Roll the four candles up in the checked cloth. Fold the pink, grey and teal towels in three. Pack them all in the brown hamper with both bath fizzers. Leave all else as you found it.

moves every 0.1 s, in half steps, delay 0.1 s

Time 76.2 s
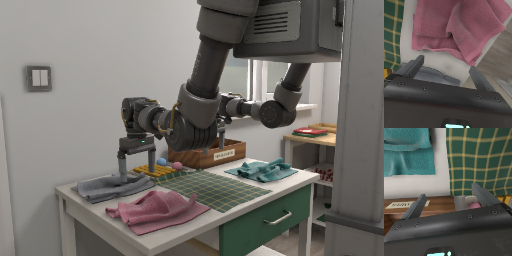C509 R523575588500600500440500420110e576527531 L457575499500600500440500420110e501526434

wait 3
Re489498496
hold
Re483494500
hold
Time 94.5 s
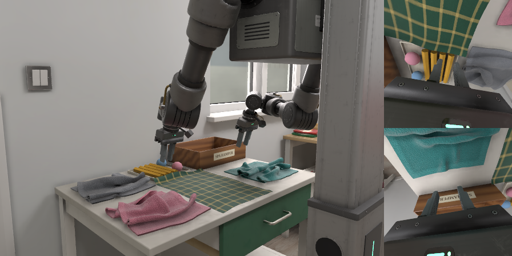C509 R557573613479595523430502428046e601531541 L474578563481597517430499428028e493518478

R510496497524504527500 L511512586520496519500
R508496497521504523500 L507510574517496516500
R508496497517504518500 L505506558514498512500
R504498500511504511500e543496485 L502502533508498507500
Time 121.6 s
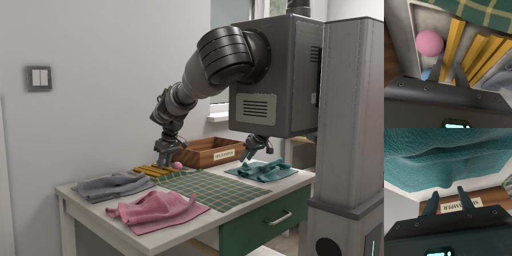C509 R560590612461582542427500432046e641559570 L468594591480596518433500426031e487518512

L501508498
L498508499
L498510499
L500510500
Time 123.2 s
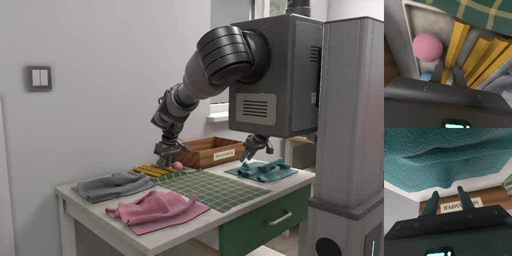C509 R560590612461582542427500432046e641559570 L468597591480596519433500426022e488519512

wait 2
L500494500
L500488500
L498482499
L499476497
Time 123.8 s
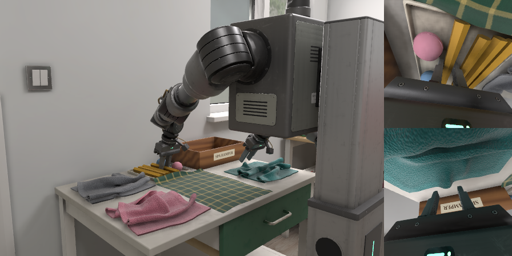C509 R560590612461582542427500432046e641559570 L468596591480596519433500426022e488519512

L500472500
L500474500
L500478500
L500484500
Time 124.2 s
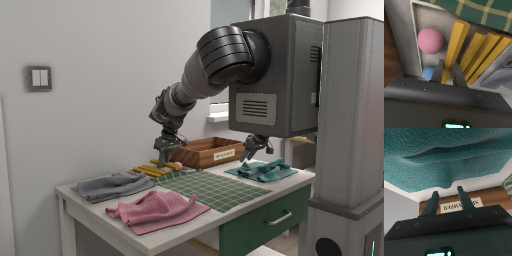C509 R560590612461582542427500432046e641559570 L468591591480596519433500426022e486518512

hold
hold
hold
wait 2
Le501494503
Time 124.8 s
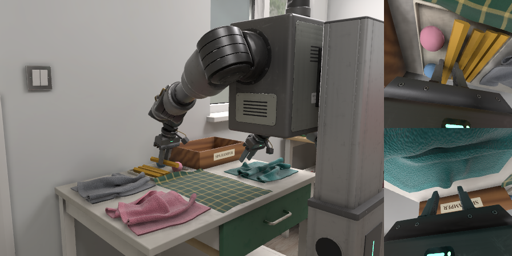C509 R560590612461582542427500432046e641559570 L468589591480596518433500426022e485517512

Le501484507
Le504478510
L507492494500502500500
L519482484500508500500e479510487
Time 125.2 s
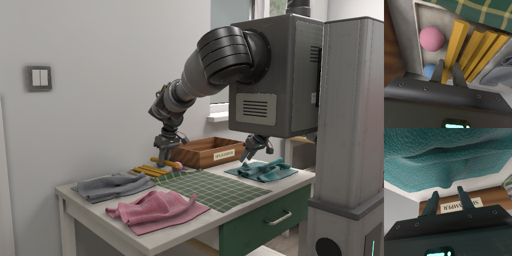C509 R560590612461582542427500432046e641559570 L468589591480596519433500426022e486515513

L532478468500516500500e469528475
L541472456500526500500
L544476455498532499500
L538488464498534499500
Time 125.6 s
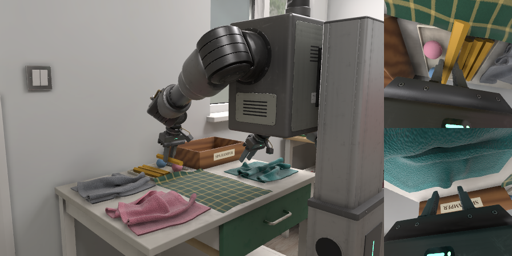C509 R560590612461582542427500432046e641559570 L475584585482596522423500436022e480520508

L533494477500534500500e471498486
L526500478500532500500e452468489
L523500475498532499500e455468488
L523502475497534497500e466484484
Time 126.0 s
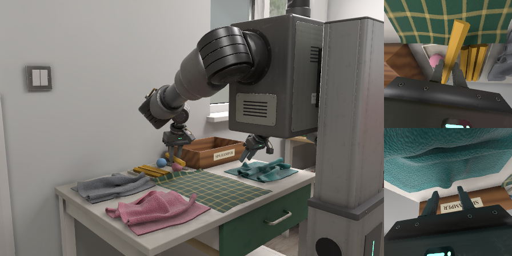C509 R560590612461582542427500432046e641559570 L481583580487596526410499456022e474521505

L523500479499536497500e472492484
L522500483500538500500e469484485
L522502483500540500500e468478487
L522502483498540499500e470470490
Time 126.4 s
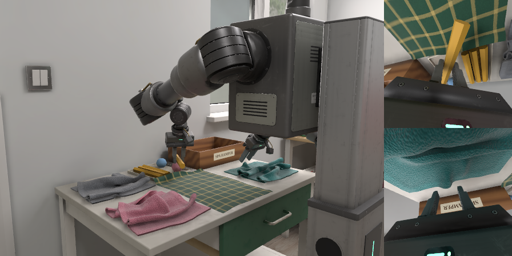C509 R560590612461582542427500432046e641559570 L486583575494596527402500480022e468518502

L520500482500540500500e473468493
L520500482500540500500e473468491
L520502482500540500500e477468493
L522502483499540497500e483478493
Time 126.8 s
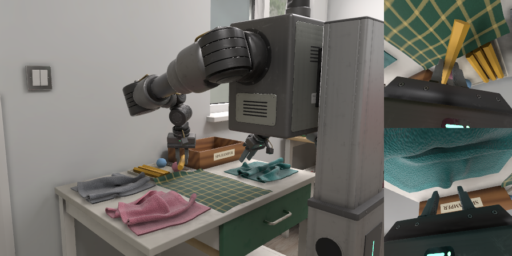C509 R560590612461582542427500432046e641559570 L490584572502596528400499509022e462512500

L523502481499540497500
L524504477500538500500
L525506476500538500500
L528510473500540500500
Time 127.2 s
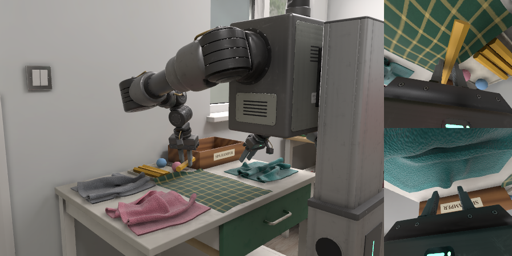C509 R560590612461582542427500432046e641559570 L495585568510596526407500536022e459509498

L529516471500540500500
L532530468500538500500
L531542467500536500500
L527542470500530500500
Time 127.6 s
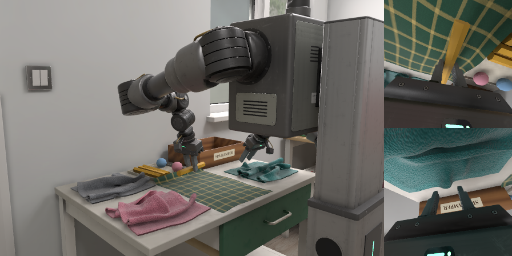C509 R560590612461582542427500432046e641559570 L501589562517596522421500561022e458511496

L520530478500522500500
L512516487500512500500
hold
hold
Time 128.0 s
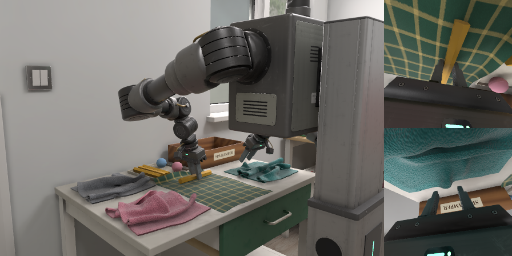C509 R560590612461582542427500432046e641559570 L505595558520596519430500571022e458515495

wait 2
L500502500
L500504500
L500506500
L500508500
L500508500
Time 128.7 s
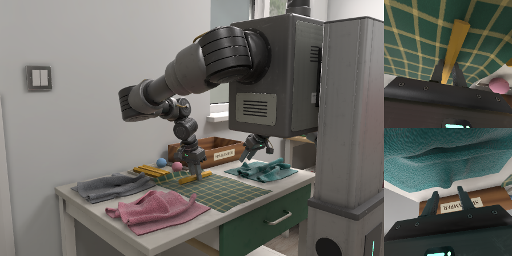C509 R560590612461582542427500432046e641559570 L505596558520596519430500571022e459516495

L500508500500502500500
L500508500
L500508500
L500506500
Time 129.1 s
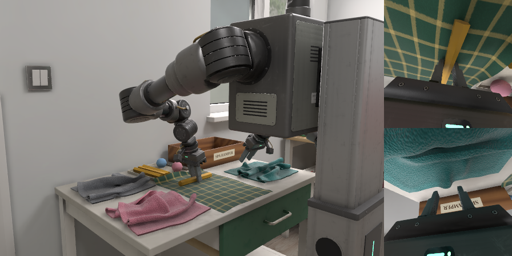C509 R560590612461582542427500432046e641559570 L505598558520596519430500572022e459517495

L500500500
hold
hold
hold
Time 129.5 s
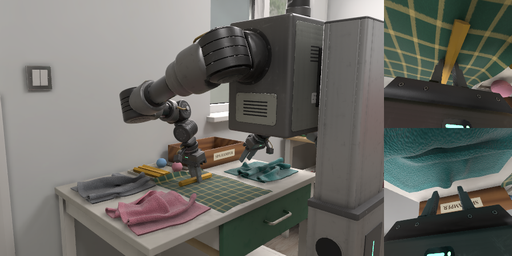C509 R560590612461582542427500432046e641559570 L505598558520596519430500572022e459517495

hold
hold
L500500500500500500510
L498500499500500500508
hold
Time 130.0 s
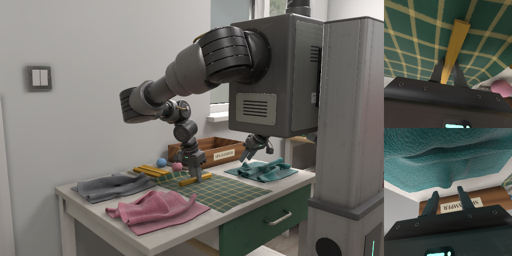C509 R560590612461582542427500432046e641559570 L505598558520596519430500572031e459517495

hold
L500500500
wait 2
L498490499
L499478497
L499466497
